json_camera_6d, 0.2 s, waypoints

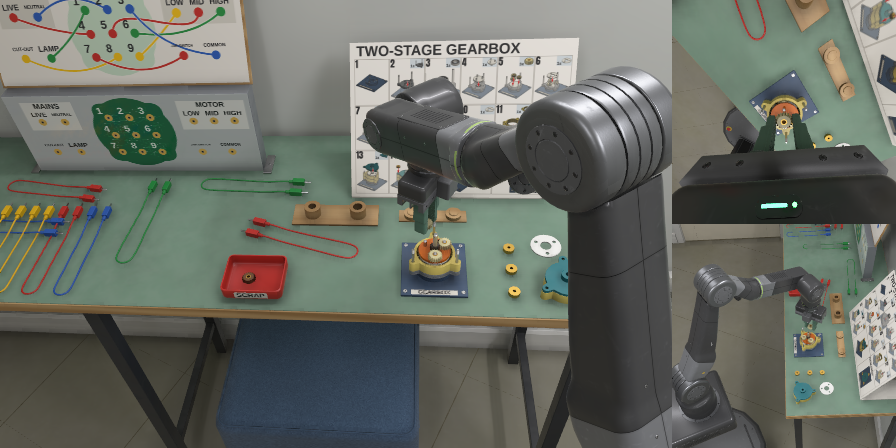R 151 -6 1028, 8 70 71, 56 -62 55, 23. Base. Camera 861, -8 -70 -71
{"arm": {"position": [0.151, -0.006, 1.028], "rotation": [-0.827, -0.355, 0.436, 0.557, -0.623, 0.549], "gripper": 0.023}, "base": [0.000, 0.000, 0.000]}

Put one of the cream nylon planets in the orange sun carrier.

{"arm": {"position": [0.151, -0.006, 1.029], "rotation": [-0.831, -0.352, 0.432, 0.552, -0.624, 0.553], "gripper": 0.000}, "base": [0.001, 0.000, 0.000]}
